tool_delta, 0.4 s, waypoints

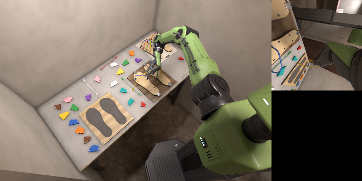R 86 903 650, -76 49 -43, 56 15 -82, 0, tips 15 43 125, 16 57 127, 7 44 68, -10 41 60. Base. Camera 1105, 1 87 49, 100 -1 0

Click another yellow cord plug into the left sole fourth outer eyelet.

R501499498504487483500t500509497i502488496m500500500r500500500 B500500500
